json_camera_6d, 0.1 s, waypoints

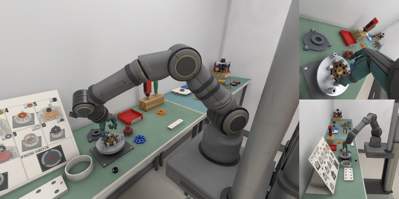R -169 140 599, 2 92 40, 38 -37 85, 45, tips 13 0 104, 13 78 105, 6 37 62. Base. Camera 453, -1 -92 -39
{"arm": {"position": [-0.169, 0.140, 0.599], "rotation": [-0.926, -0.136, 0.353, 0.378, -0.372, 0.848], "gripper": 0.045, "thumb": [0.013, 0.000, 0.104], "index": [0.013, 0.078, 0.105], "middle": [0.006, 0.037, 0.062]}, "base": [0.000, 0.000, 0.000]}

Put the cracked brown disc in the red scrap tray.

{"arm": {"position": [-0.169, 0.152, 0.603], "rotation": [-0.931, -0.132, 0.340, 0.364, -0.374, 0.853], "gripper": 0.045, "thumb": [0.013, 0.001, 0.104], "index": [0.013, 0.077, 0.105], "middle": [0.006, 0.037, 0.062]}, "base": [0.000, 0.000, 0.000]}
